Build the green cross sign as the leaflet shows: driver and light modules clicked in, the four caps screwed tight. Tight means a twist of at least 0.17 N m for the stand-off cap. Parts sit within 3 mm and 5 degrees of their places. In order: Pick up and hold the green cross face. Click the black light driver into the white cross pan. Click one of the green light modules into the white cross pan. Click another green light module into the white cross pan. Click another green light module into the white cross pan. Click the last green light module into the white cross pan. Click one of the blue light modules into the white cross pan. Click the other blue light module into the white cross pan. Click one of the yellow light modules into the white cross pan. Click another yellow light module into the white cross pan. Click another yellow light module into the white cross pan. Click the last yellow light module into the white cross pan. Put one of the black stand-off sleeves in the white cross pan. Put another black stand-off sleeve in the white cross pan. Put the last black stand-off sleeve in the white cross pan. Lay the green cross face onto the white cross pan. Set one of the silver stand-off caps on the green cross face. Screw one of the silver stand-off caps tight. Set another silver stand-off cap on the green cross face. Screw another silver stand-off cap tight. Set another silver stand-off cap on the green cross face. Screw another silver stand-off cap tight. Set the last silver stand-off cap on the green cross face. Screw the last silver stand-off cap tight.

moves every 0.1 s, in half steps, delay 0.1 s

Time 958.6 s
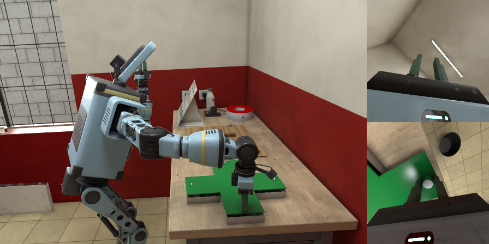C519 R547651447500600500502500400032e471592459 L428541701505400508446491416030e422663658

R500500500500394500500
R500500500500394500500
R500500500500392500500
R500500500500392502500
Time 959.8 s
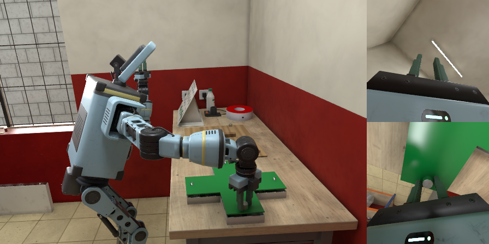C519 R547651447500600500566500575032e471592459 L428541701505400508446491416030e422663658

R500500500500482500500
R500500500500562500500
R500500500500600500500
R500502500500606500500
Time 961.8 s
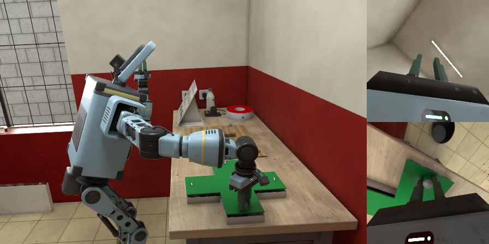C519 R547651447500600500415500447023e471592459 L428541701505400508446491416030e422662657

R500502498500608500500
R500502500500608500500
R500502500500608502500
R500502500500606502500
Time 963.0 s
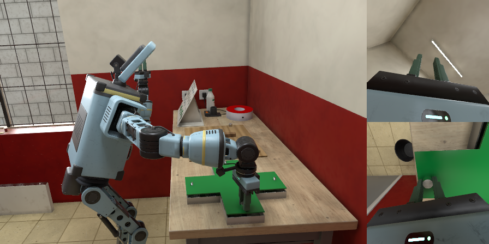C519 R547651447500600500475500597023e471592459 L428541701505400508446491416030e422662658

R500500500500456500510
R500500500500414502509
R500500500500398500500
R500500500500396500500
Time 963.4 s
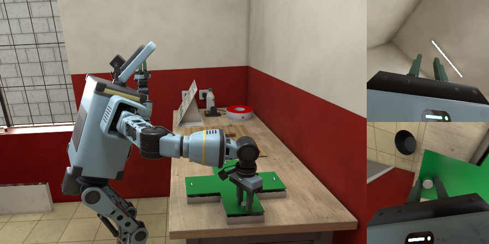C519 R547651447499600500432499573032e471592459 L428541701505400508446491416030e422662658

R500498500500396500500
R500500500500396500500
R500500500500396500500
R500500498500396500500
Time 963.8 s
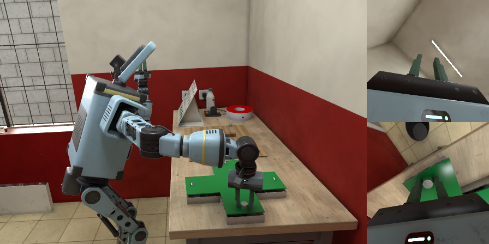C519 R547651447500600500400500504032e471591459 L428541701505400508446491416030e422662658

R500500498500396500500
R500500500500396500500
R500500500500396500500
R500500500500396500500e500504498
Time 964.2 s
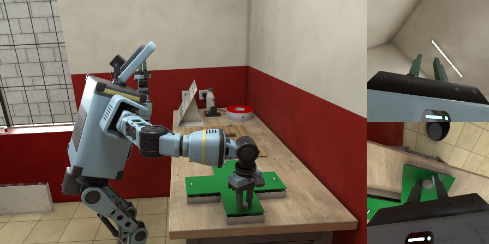C519 R547651447500600499426500432032e471591459 L428541701505400508446491416030e422662658

R500500500500396500500
R500500502502396500500
R500500500500396502500
R500500500500396500500
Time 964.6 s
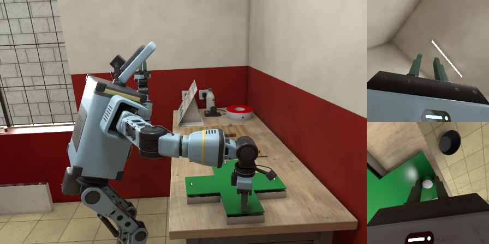C519 R547651447500600500495500400032e471591459 L428541701505400508446491416030e422663658

R500500500500396500500
R500500500500396500500
R502500500500396500500
R500500500500396500500
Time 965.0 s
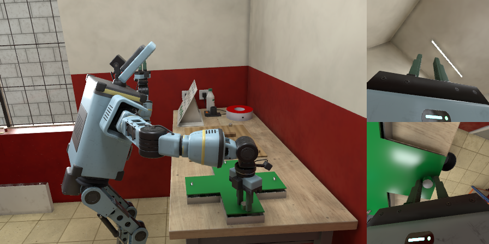C519 R547651447501600500567499425032e471591459 L428541701505400508446491416030e422663658

R500500500500396502500e500508498
R500500500500396502500
R502500502502396500500
R498502500500410500468
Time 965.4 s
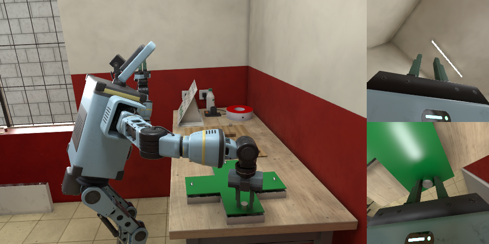C519 R547651447500600500600500494032e471592459 L428541701505400508446491416030e422662657

R500500500500482500500
R500500500500558500500
R500500500500594500500
R500500500500602500500
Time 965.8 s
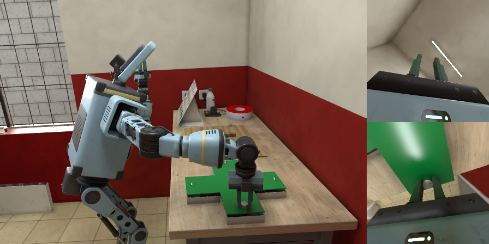C519 R547651447500600500596500472024e471591459 L428541701505400508446491416030e422662657

R500500500500602500500
R500500500500602500500
R500500500500602500500
R500500500500602500500
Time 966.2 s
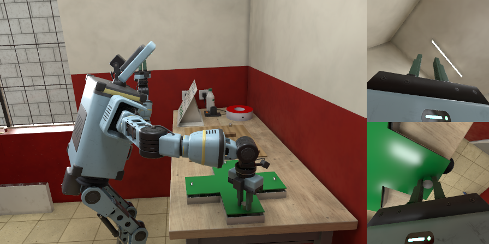C519 R547651447500600500550500413024e471591459 L428541701505400508446491416030e422662657

R500500500500602500500
R500500500498602500500e500506498
R500500500498600500500
R500500500498602500500
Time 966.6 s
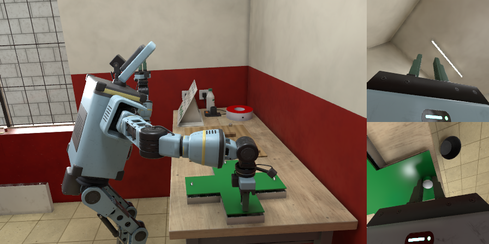C519 R547651447500600500477500403024e471592459 L428541701505400508446491416030e422663658

R500500500498602500500
R500500500498602500500
R500500500498602500500
R500500500500602500500
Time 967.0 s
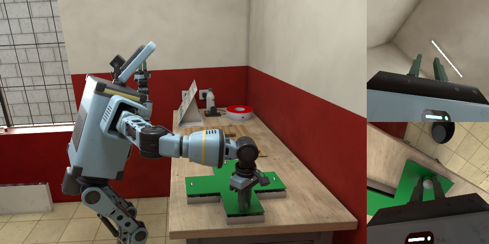C519 R547651447500600500416500445024e471591459 L428541701505400508446491416030e422662658

R500500500500602500500
R500500500500602500500
R500500500500604500500
R500500500500596500500
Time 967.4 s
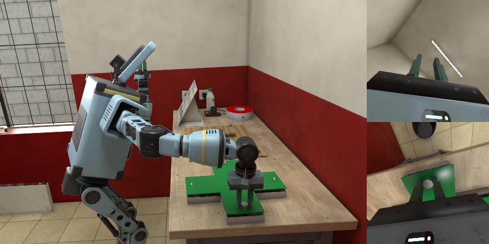C519 R547651447500600500401500517024e471591459 L428541701505400508446491416030e422663658

R500500500500562500500
R500500500500526502500
hold
R500500500500502500500
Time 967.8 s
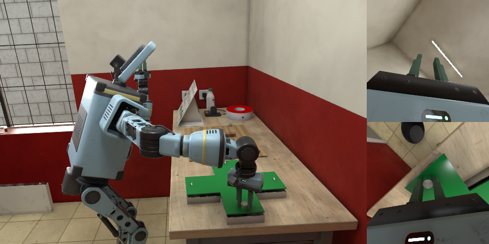C519 R547651447500600500410500543024e471591459 L428541701505400508446491416030e422663658

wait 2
R500500500500502500510
R500500500500502500508
R500500500500500500500
hold
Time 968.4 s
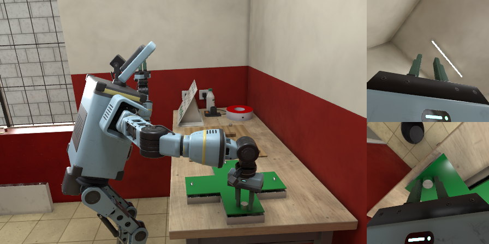C519 R547651447500600500410500543032e471591459 L428541701505400508446491416030e422663658

hold
hold
R500500500500500500468
hold
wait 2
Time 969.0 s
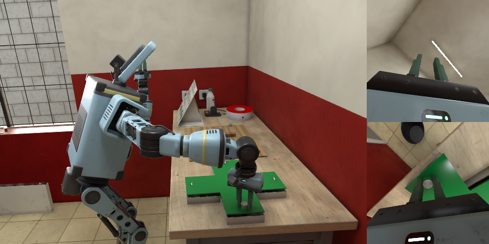C519 R547651447500600500410500543024e471591459 L428541701505400508446491416030e422663658

R500500500500516500500
R500500500500544500500
R500500498500564500500e500506498
R500500498500570500500
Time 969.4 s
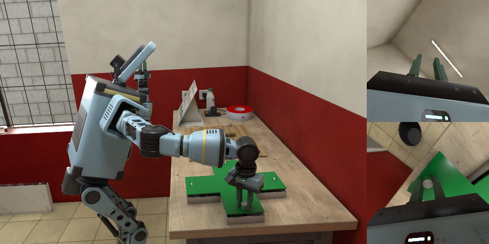C519 R547651447500600500425500566024e471591459 L428541701505400508446491416030e422662658

R500500500500556500500
R500500500500530500500
hold
hold
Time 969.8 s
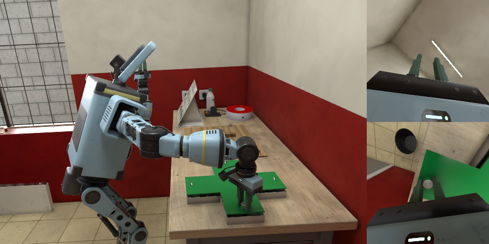C519 R547651447500600500443500582023e471591459 L428541701505400508446491416030e422662657

R502500500500502500510
R502500500500502500508
hold
R500500500500500500500
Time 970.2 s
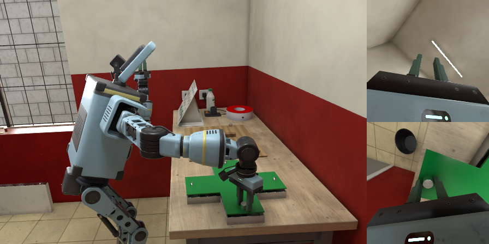C519 R547651447500600500444500583031e471592459 L428541701505400508446491416030e422662657

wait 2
R498486502500498500500
R497472508500494500500
R494464522500486500500
R490464537500474500500
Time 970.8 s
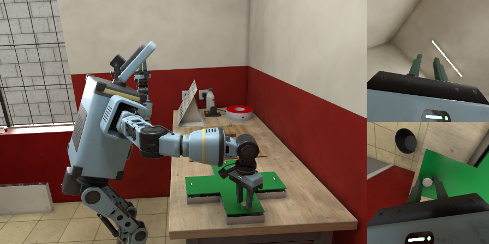C519 R547647448500600500441500581032e470591459 L428541701505400508446491416030e422662657

R484472559500458500500
R483482577500444500500
R479492590500436500500e483496492
R477498596500432500503e488500495
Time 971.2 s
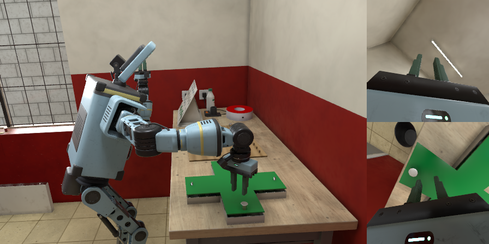C519 R544642462500600500417500556031e466588457 L428541701505400508446491416030e422662657

R475500596500430502500
R475500598500430502504
R477500598502432500500
R477502598502432500500
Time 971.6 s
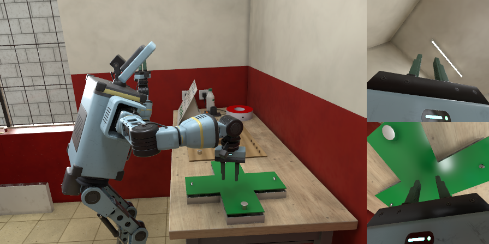C519 R538642484500600499400500507038e466588457 L428541701505400508446491416030e422663658

R477502596500430502500
R477500596500430502500
R477500598502430500500
R477500598502432500500
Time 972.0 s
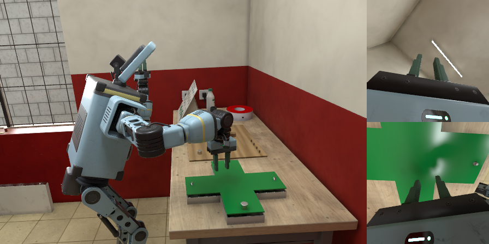C519 R533642505500600499410500456038e471591459 L428541701505400508446491416030e422663658

R477500598500432502500
R477500598500430502500
R479500598500430500500
R477500596500432500500e556522541
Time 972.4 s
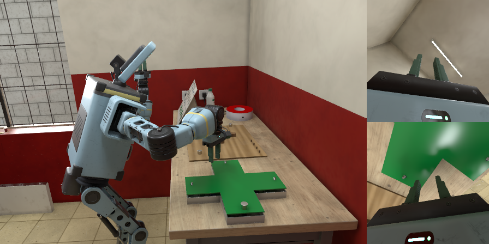C519 R527642526500600499445499416038e483597466 L428541701505400508446491416030e422663658

R477500596500432500500e559522552
R477500598500430500500e561526558
R477504598502430502500e560528566
R477502598502432502500e558524572
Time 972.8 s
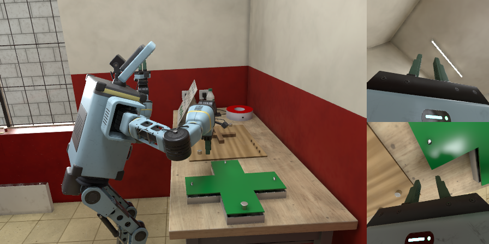C519 R522642547501600499495499400038e496602479 L428541701505400508446491416030e422663657

R477500598500432500500
R477500596500432500500
R478510588500438500500e543514576
R481518577500446500500e534500565
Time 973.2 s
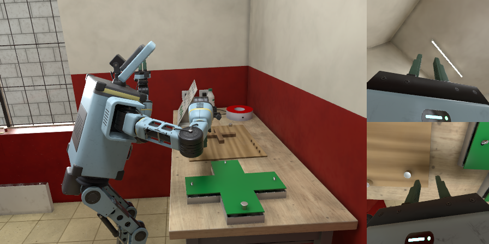C519 R517642568500600500545499411038e506607496 L428541701505400508446491416030e422662657

R487528557502460500500e520502544
R492534537502474500500
R496538518500488500500
R497532506500496500500
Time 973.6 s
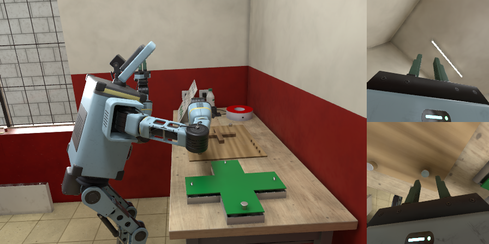C519 R514649579501600500567500426038e509609504 L428541701505400508446491416030e422662657

R500516500
R500506498
hold
R500500500
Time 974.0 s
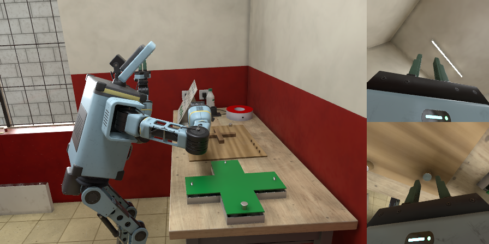C519 R514652579501600500567500426038e509610503 L428541701505400508446491416030e422662657

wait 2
R502506502
R502514502
R502524502
R502532502
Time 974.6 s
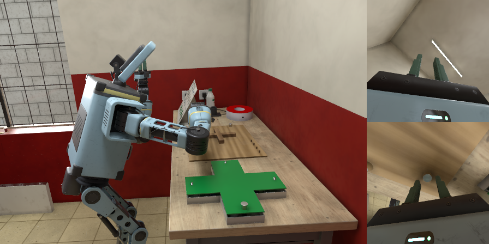C519 R514654580501600500567500426038e509611503 L428541701505400508446491416030e422662657

R500532502
R500526502
hold
R500504500
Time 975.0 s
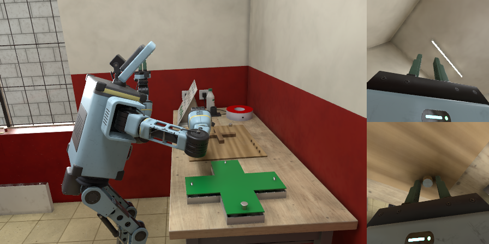C519 R514660580501600500567500426038e508613503 L428541701505400508446491416030e422662657

hold
R500500500500500500462
hold
hold
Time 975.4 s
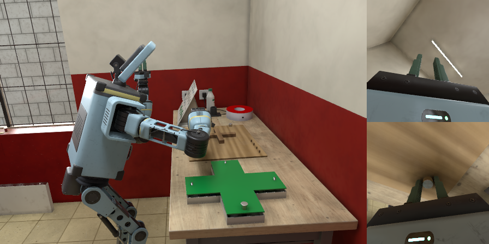C519 R514660580501600500567500426024e508613503 L428541701505400508446491416030e422662657

hold
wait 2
R500484500
R500464500
R500440500
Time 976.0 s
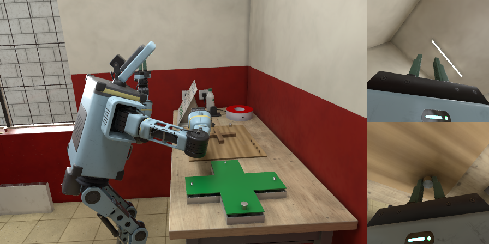C519 R514658580501600500567500426024e509612504 L428541701505400508446491416030e422662657

R498426498500498500500
R499420488500490502500e506456497
R500426476498482502500e501444484
R500444458500468500500e488454461
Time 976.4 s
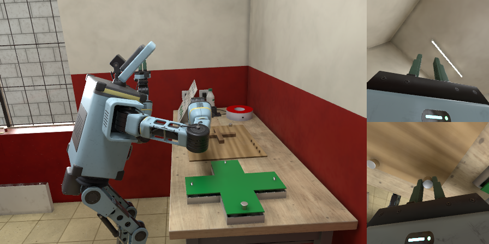C519 R514642579500600500571500430024e510603502 L428541701505400508446491416030e422663658

R498464440500454500500
R499484424500442502500
R502494416498434502500
R506500412498430500500
